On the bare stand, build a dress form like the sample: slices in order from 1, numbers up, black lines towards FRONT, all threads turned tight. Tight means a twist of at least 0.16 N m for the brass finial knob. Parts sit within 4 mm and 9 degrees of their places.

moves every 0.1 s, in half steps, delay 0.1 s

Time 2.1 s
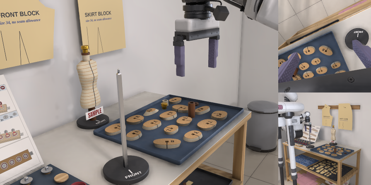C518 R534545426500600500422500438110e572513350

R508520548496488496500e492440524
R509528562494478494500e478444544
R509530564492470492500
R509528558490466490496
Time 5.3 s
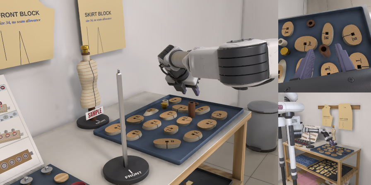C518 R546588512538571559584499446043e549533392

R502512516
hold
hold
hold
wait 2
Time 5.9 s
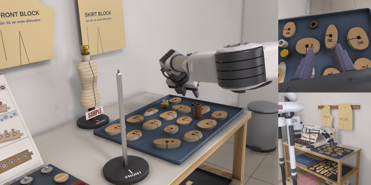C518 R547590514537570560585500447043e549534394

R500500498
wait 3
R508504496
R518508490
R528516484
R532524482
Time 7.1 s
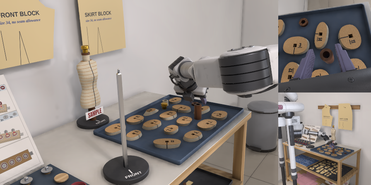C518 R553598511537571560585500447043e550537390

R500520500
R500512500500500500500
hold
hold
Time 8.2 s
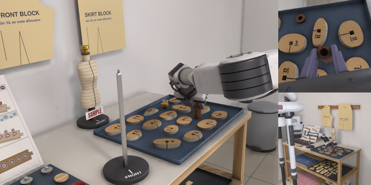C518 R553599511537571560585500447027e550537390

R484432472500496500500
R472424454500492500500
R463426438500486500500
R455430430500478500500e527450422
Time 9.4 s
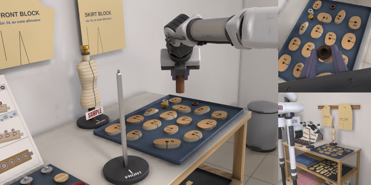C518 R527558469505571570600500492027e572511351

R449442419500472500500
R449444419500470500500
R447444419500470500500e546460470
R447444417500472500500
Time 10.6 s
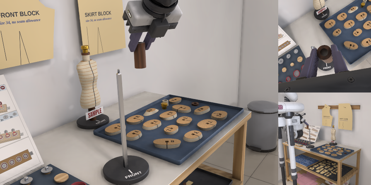C518 R495526417467571562588500547027e593496339

R478498466
R490502486500498500500
hold
R500500500
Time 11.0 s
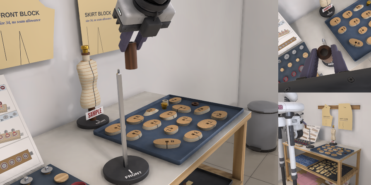C518 R492526412466571562588500548027e593497338

hold
R498500500
R492500510e492492508
R486502522
R478502536
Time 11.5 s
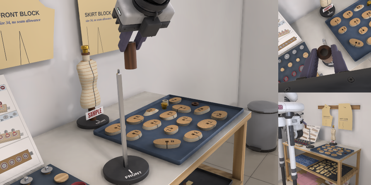C518 R491526414466571562588500548027e591496340

R470502548
R467504550
R470512544
R482520526
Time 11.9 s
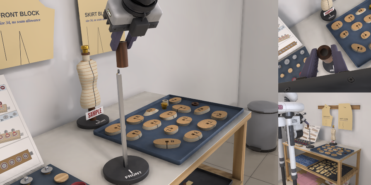C518 R485527423466571562588500548027e583496346

R494528510
R500530500
R500532498
R498546500
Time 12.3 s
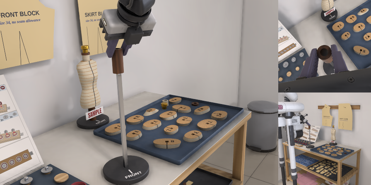C518 R483532425466571562588500548027e582499345

R498564500
R500582498
R498590498
R498596498e494538494
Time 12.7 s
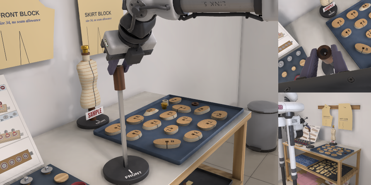C518 R483547425466571562588500548027e581506344

R498596498
R498596498
R496596498
R496596498
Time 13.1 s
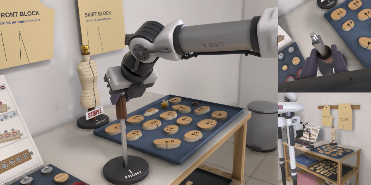C518 R484566425466571562588500547027e580516343

R496596496
R496596496
R496592496
R496578496
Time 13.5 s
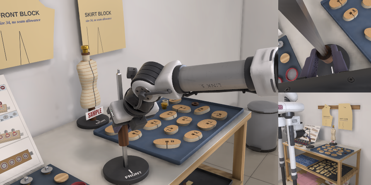C518 R484586425467571563588500547027e579527343

R494560496498498502516
R494544496
R494528496
R494516496500498500500
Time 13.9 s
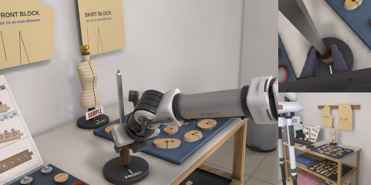C518 R484598425466571562588501547029e578532344

hold
hold
hold
hold
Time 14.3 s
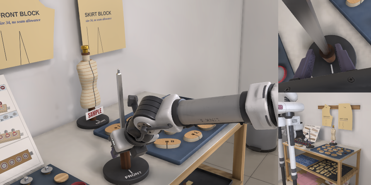C518 R483599425466571562588501548043e578533344

hold
Re500506500
Re510534496
R502500498e514554496
Re514564500
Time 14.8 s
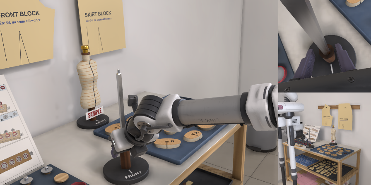C518 R483599425466571562588501548043e579538344

Re514566504
Re514572510
Re514570514
R500500498e512564516
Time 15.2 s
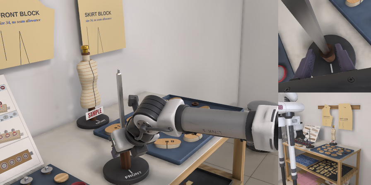C518 R483599425466570562588501548043e582553345

R504492490e512536506
R510480482e514508492
R520456468500498500500
R528434458500494500500
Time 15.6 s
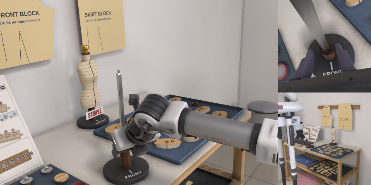C518 R485596423466570562588501548043e586556344

R534412466500486500500
R536402482500478498500e534452460
R536402502500470498500e524476476
R534408518500464500500e512504494
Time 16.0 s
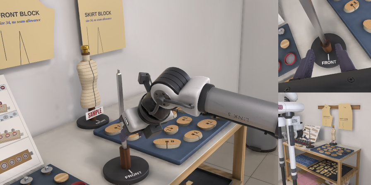C518 R492577416458571557581500559043e593548336

R532416532500460500500e496498502
R532420540500460500500e482472504
R535428552500460498500
R539436560500460498508
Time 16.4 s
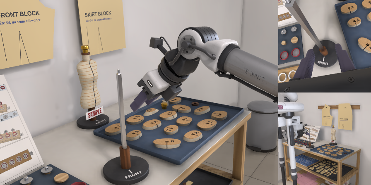C518 R499559423444570543561501579043e590544337

R541448568500460500500
R543458572500460500515
R547472576500460500500
R551484579500460500514
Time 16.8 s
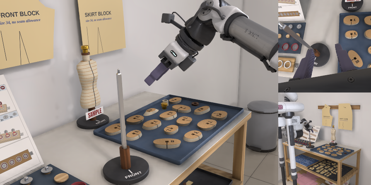C518 R507549438434571525536501593057e577533345

R553498579500458500500
R555510579500458500506
R557526577500460500500e427438609
R555536573500460500503e441410617
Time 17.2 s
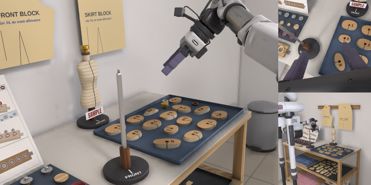C518 R519549455429571505508500600070e559523366

R555542565500460500500e453408624
R555548561500460500500e465416634
R553556557500460500500e475430638
R553562555502460500500e487446640
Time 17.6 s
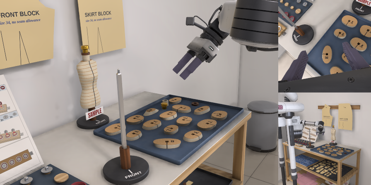C518 R530559468430570485479501598073e551505393

R551566551502460498500e497458638
R552568547502458498500e503476630
R550570543500458498500e509496628
R552574541500460500500e511514616
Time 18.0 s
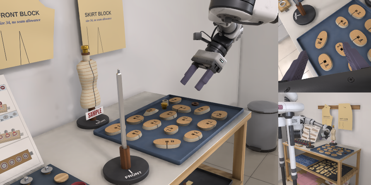C518 R540573478438570465451500587073e551500421

R552580541502462500500e515522608
R552584539502464498500e521528604
R550582537500472498500e523532592
R546576534500482500500
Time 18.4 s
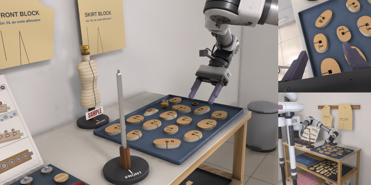C518 R551590486450570450430500571073e555505443

R534558526502492500500
R522536516
R510516506
hold
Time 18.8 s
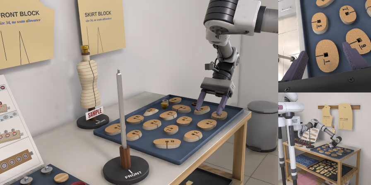C518 R557600491452570447426500567073e557512450

hold
hold
R496508498
R492518496
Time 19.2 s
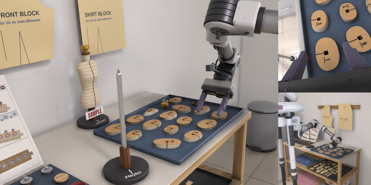C518 R557601491452571448426500567073e557512450

R488532492
R488540490500502500500
R492538492
R496526498500502500478
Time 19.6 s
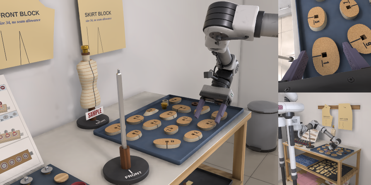C518 R555608489452571448427500568073e556516450

R498516500
R500512500
hold
hold
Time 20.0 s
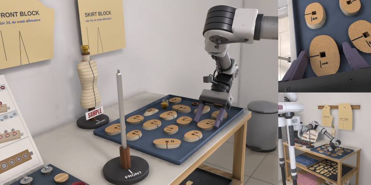C518 R555611489452571448427500568059e556518451

hold
hold
hold
hold
R500488500500500500496
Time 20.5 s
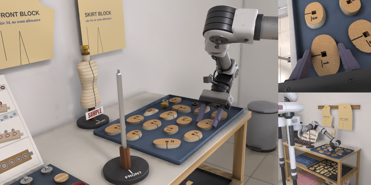C518 R555611489452571448427500568054e556518451

R498472500
R490446498
R480426496500502500500
R464410494500506500500
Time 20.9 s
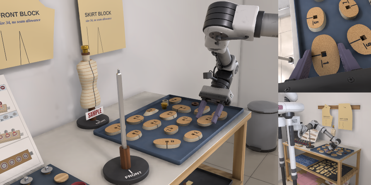C518 R553603489451571449427500569054e555511447

R454404490498512500500
R446404485500514500500
R444406481500514500500
R440408477500514500500
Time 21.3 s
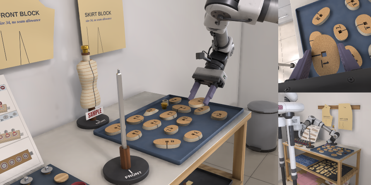C518 R544583487447571453433500574053e556496436

R440410473498516500500e501452428
R440412469500516500500e497468420
R438416465500514500500e495480416
R438416461500514502500e499484416
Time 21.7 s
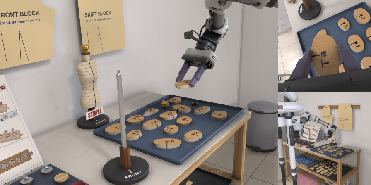C518 R531565481443571459442500581053e556487420

R438420457500514502500e501492414
R438424451500514500500e505494414
R437428445498512500500e505502416
R437432439e507506420
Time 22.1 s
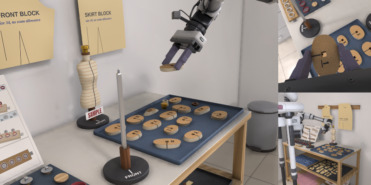C518 R518548471439571465450500587053e557486402

R437438433500504502500e513500430
R437446427e523488430
R439452421500500500500e519500432
R441464417e513520430
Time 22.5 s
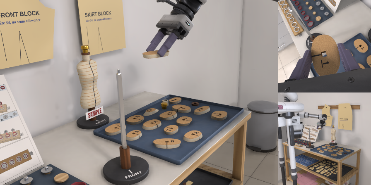C518 R505535457438571466453500588053e560486387

R439476411e515520430
R439490409
R441500409
R445514417
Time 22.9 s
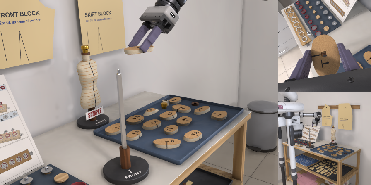C518 R493531438438571466452500588053e564489373

R449522429
R462520452
R476514472
R488508488
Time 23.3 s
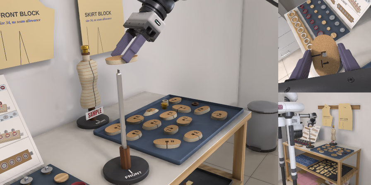C518 R484535425438571466452500588053e566493367

hold
hold
hold
R500510500
R498520498500502500500
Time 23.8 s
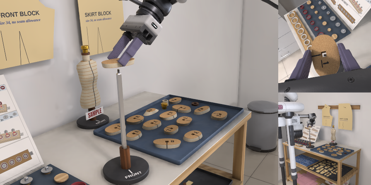C518 R483536424438571466452500588053e566493367

R498528498
R498528500
R500534500
R500542500
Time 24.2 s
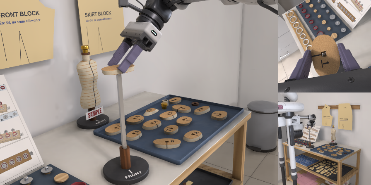C518 R482541424438571466453501588053e565496366

R500564500
R498580500
R498592500
R500594500
